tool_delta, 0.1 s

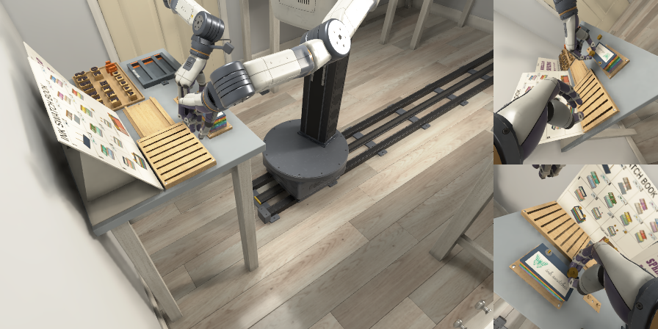R -197 597 853, 1 100 0, -70 0 -71, 17, tips 14 31 124, 23 64 125, 6 63 125, -10 43 58, -22 41 52. L -155 529 629, -31 95 -8, 53 10 -84, 13, tips 15 -33 125, 24 -60 125, 7 -61 126, -10 -40 66, -21 -39 60. Base. Camera 1467, -5 72 69, 100 6 0

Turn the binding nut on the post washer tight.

R502502500499499558485t504507499i500497499m500497499r500500499l501500499 L500501500500500500501t500500500r500500500l500500500 B500500500
